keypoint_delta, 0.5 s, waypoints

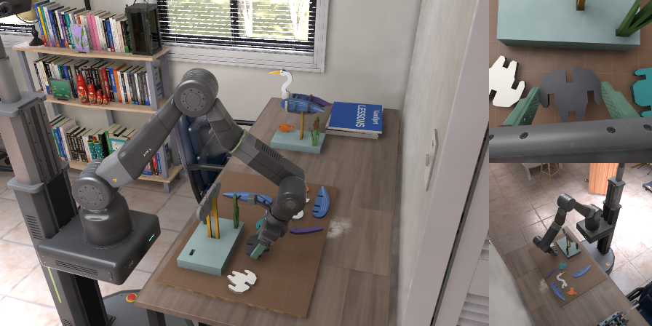R 16 890 1003, -41 89 18, 21 -9 97, 83. Base. Camera 952, -1 52 86, 100 3 0

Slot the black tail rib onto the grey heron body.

R440388502621533545537495516 B500500500
